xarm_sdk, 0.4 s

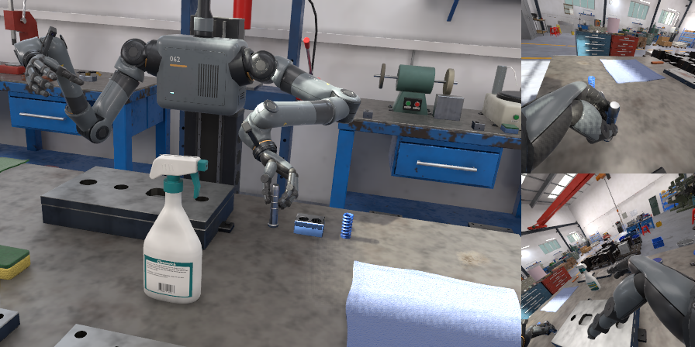R 544 -198 305, 7 92 -40, 99 -2 13, 96, tips 17 -13 122, 29 106 124, 6 107 125, -18 107 121. L 554 368 70, 68 -4 -73, -6 -100 0, 16, tips 17 -30 124, 25 -64 125, 6 -61 125, -14 -62 121. Camera 1635 533 507, -93 -18 -32, -21 98 7
right.set_servo_cartesian([544.3, -198.1, 304.6, 161.3, -65.3, 105.9])
right.set_gripper_position(850)
right.move_thumb(16.8, -12.7, 121.9)
right.move_index(29.1, 105.9, 123.5)
right.move_middle(5.6, 107.0, 124.6)
right.move_ring(-18.0, 106.8, 121.1)
left.set_servo_cartesian([554.3, 368.2, 70.0, -179.9, -42.9, -3.5])
left.set_gripper_position(141)
left.move_thumb(16.7, -30.1, 123.7)
left.move_index(25.0, -63.6, 124.6)
left.move_middle(5.6, -61.5, 124.6)
left.move_ring(-14.0, -62.4, 121.1)

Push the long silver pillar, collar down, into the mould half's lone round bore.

right.set_servo_cartesian([544.0, -198.3, 304.6, 161.2, -65.3, 105.9])
left.set_servo_cartesian([554.3, 367.8, 70.3, -179.9, -42.9, -3.5])
left.set_gripper_position(0)
left.move_thumb(17.8, -43.2, 119.8)
left.move_index(24.5, -55.9, 122.3)
left.move_middle(5.6, -57.6, 123.1)
left.move_ring(-14.0, -58.5, 121.1)
